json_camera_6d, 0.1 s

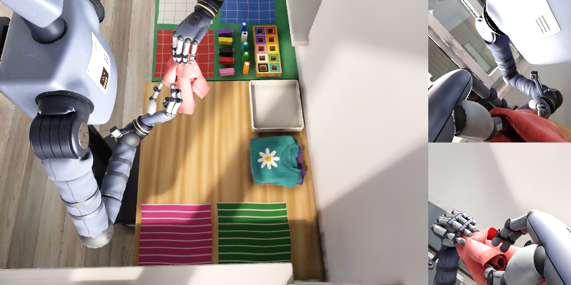R -145 -171 1047, 25 -96 -12, 89 28 -35, 31, tips 15 24 125, 24 70 126, 6 70 125, -10 40 66, -21 39 60. L -103 -246 984, -28 71 65, 48 -49 73, 0, tips 14 -38 125, 22 -52 126, 3 -50 126, -12 -47 121, -27 -49 109. Base. Camera 1985, 1 -37 -93
{"right": {"position": [-0.145, -0.171, 1.047], "rotation": [-0.368, 0.015, -0.930, 0.895, 0.278, -0.350], "gripper": 0.031, "thumb": [0.015, 0.024, 0.125], "index": [0.024, 0.070, 0.126], "middle": [0.006, 0.070, 0.125], "ring": [-0.010, 0.040, 0.066], "little": [-0.021, 0.039, 0.060]}, "left": {"position": [-0.103, -0.246, 0.984], "rotation": [-0.835, -0.513, 0.201, 0.475, -0.486, 0.733], "gripper": 0.000, "thumb": [0.014, -0.038, 0.125], "index": [0.022, -0.052, 0.126], "middle": [0.003, -0.050, 0.126], "ring": [-0.012, -0.047, 0.121], "little": [-0.027, -0.049, 0.109]}, "base": [0.000, 0.000, 0.000]}

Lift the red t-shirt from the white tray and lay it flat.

{"right": {"position": [-0.144, -0.174, 1.047], "rotation": [-0.265, 0.028, -0.964, 0.931, 0.269, -0.248], "gripper": 0.031, "thumb": [0.015, 0.024, 0.125], "index": [0.024, 0.070, 0.126], "middle": [0.006, 0.070, 0.125], "ring": [-0.010, 0.040, 0.065], "little": [-0.021, 0.039, 0.060]}, "left": {"position": [-0.104, -0.247, 0.984], "rotation": [-0.834, -0.513, 0.201, 0.476, -0.486, 0.733], "gripper": 0.000, "thumb": [0.019, -0.074, 0.107], "index": [0.018, -0.029, 0.115], "middle": [0.005, -0.040, 0.120], "ring": [-0.012, -0.046, 0.121], "little": [-0.027, -0.049, 0.109]}, "base": [0.000, 0.000, 0.000]}
